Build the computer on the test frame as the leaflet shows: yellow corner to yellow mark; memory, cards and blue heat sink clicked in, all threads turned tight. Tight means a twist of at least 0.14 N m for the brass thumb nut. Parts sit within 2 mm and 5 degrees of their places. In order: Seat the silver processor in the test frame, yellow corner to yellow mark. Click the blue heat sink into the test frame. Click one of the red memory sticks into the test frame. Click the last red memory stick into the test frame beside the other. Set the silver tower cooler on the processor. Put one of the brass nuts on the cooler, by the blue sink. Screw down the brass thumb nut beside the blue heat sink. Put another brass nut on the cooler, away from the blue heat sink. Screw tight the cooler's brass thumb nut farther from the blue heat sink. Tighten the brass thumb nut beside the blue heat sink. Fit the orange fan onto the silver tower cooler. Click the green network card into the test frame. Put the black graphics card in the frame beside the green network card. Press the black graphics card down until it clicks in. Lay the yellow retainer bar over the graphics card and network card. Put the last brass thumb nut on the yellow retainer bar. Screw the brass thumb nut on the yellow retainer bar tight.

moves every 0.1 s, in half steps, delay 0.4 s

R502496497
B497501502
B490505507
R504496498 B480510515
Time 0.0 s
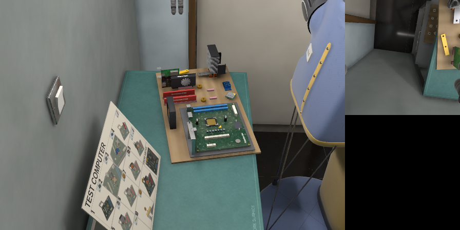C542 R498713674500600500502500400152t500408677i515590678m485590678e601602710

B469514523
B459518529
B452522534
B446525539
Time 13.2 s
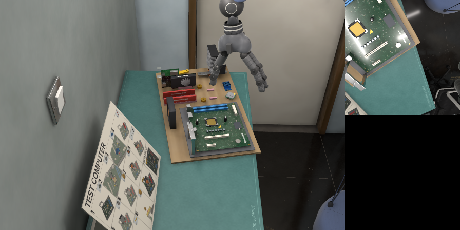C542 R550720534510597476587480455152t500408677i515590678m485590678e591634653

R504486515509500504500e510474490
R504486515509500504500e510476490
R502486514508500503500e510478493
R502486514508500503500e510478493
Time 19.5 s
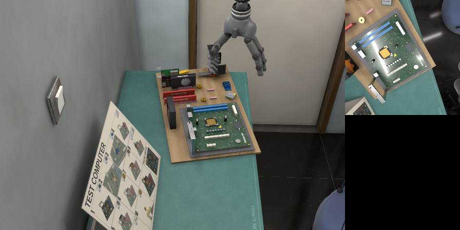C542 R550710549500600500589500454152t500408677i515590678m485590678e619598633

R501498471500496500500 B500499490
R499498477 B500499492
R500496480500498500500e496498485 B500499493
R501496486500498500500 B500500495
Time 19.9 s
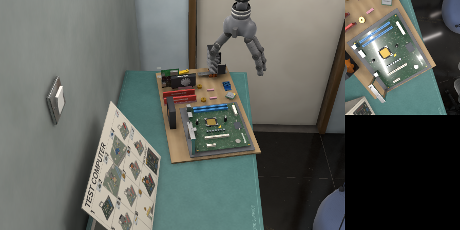C542 R550710549500600500589500454152t500408677i515590678m485590678e621598633

R501496491
hold
hold
hold
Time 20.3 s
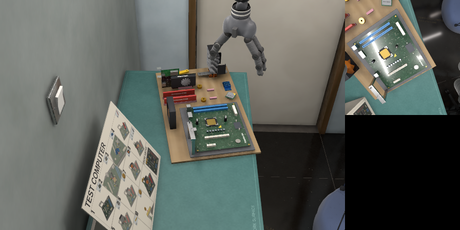C542 R550710550500600500588500453152t500408677i515590678m485590678e623598632

hold
hold
hold
R502502497
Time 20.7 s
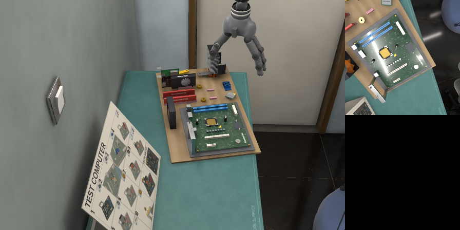C542 R550710549500600500588500453152t500408677i515590678m485590678e622598631

R501514498e496520499
R501528498e497536500
R501540498e497546500
R502546497e494550501
R504550498e492552501
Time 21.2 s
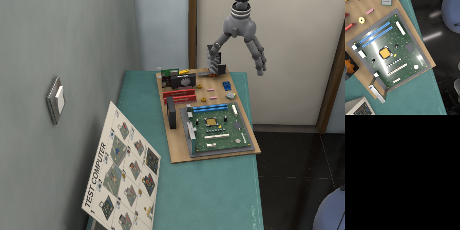C542 R550710549500600500588500453152t500408677i515590678m485590678e622599631

R504544498e494550501
R501542498e496548499
R501540498e496548499
R502540497e496546499
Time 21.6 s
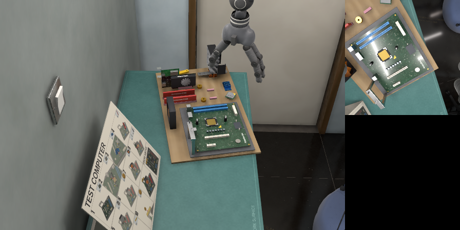C542 R550720549500600500588500453152t500408677i515590678m485590678e622609632

R502538497e496544499
R501536498e497542500
R501534498e497542500
R501536498e497544500
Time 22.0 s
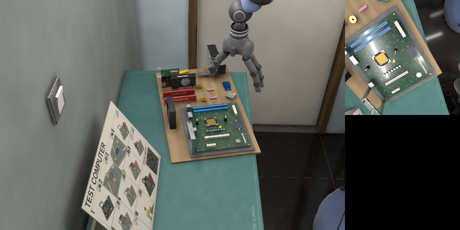C542 R550730549500600500588500453152t500408677i515590678m485590678e622618632

R502538497e496546499
R502538497e497544500
R502534497e498542499
R501526498e502538497
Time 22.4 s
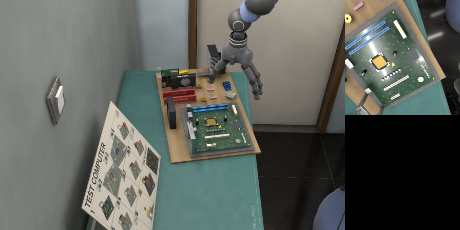C542 R550738549500600500588500453152t500408677i515590678m485590678e622626632

R501512498e501524498
hold
hold
hold
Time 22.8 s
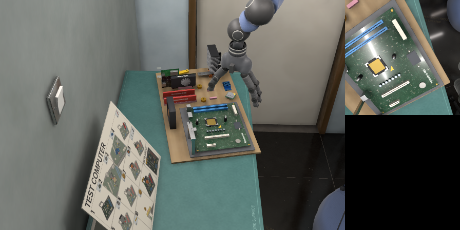C542 R550746549500600500588500453152t500408677i515590678m485590678e622635631

hold
hold
hold
hold
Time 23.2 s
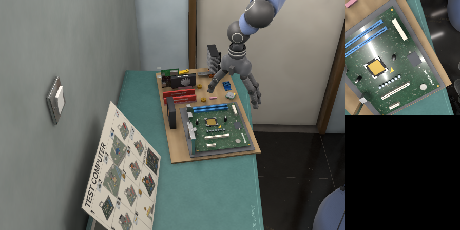C542 R550747549500600500588500453152t500408677i515590678m485590678e622635631

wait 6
R503498502t500501500i500499500m500499500
R504498518t500509500i500491500m500491500
R505502538t500512500i500488500m500488500
R508520560t500511500i500489500m500489500
R511540577t500508499i500490499m500490499
R511550584t500507500i500489500m500489500e509526566
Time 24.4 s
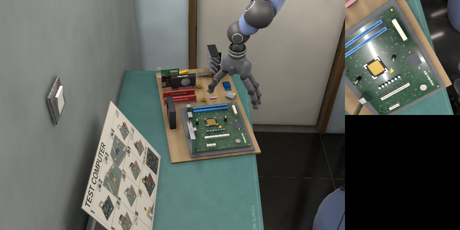C542 R550747550500600500589500453152t500409677i515589678m485589678e623635633

R508552585t500506500i500489500m500489500e512524563
R510550581t500506500i500488500m500488500
R510550579t500507500i500489500m500489500
R510546569t500508500i500489500m500489500
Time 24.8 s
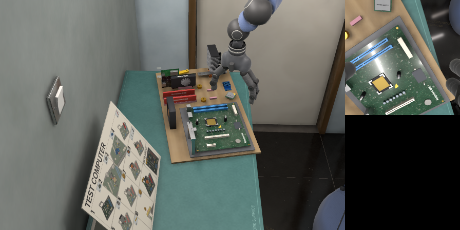C542 R552752562500600500588500453131t500422677i515576679m485576679e624638642

R507540555t500508500i500488500m500488500e495552555
R504528535t500508500i500488500m500488500e491548543
R503520520t500509499i500488495m500488495e492530524
R504508505502498501500t500509500i500488489m500488489
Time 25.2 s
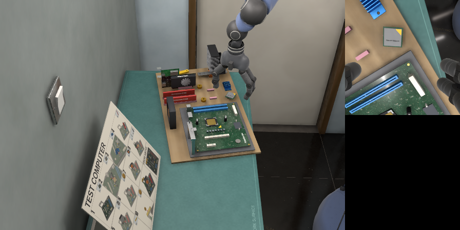C542 R553765582500600499588500453106t500431677i515560678m485560678e628645659

Rt500510500i500487483m500487483
Rt500510500i500489487m500489487
Rt500511492i500490492m500490492
Rt500512487i500497498m500497498
